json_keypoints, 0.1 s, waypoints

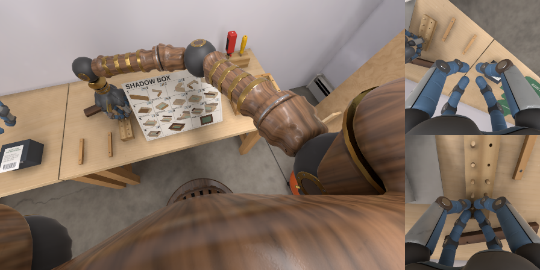R 630 272 60, 0 -1 -100, 65 76 -1, 17, tips 0 -18 179, 18 0 178, 0 19 179, -18 0 178. L 474 520 338, 0 0 -100, -99 15 0, 28, tips 0 23 179, 23 0 178, 0 -24 179, -24 0 179. Base. Camera 95 -11 742, 41 -11 -91, -26 -97 0
{"right": {"points": [630.8, 272.4, 180.2, 618.5, 257.6, 60.3, 642.3, 285.7, 60.0], "thumb": [0.0, -17.9, 178.7], "index": [18.1, -0.3, 178.4], "middle": [-0.3, 18.5, 178.7], "ring": [-18.0, 0.1, 178.4]}, "left": {"points": [474.2, 519.9, 458.3, 450.3, 523.6, 338.4, 497.5, 516.4, 338.2], "thumb": [0.0, 23.3, 178.9], "index": [23.2, 0.2, 178.5], "middle": [0.2, -24.0, 178.7], "ring": [-23.8, 0.0, 179.1]}, "base": [0.0, 0.0, 0.000]}

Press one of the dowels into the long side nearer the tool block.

{"right": {"points": [630.1, 273.1, 171.8, 618.7, 258.3, 51.8, 642.8, 286.7, 51.8], "thumb": [0.0, -17.6, 178.6], "index": [17.4, -0.3, 178.2], "middle": [-0.3, 18.9, 178.4], "ring": [-18.3, 0.1, 178.6]}, "left": {"points": [474.1, 520.1, 458.2, 450.4, 523.8, 338.3, 497.3, 516.7, 338.2], "thumb": [0.0, 23.5, 179.0], "index": [23.9, 0.2, 178.8], "middle": [0.2, -24.2, 179.1], "ring": [-24.1, 0.0, 179.3]}, "base": [-0.1, -0.5, 0.000]}
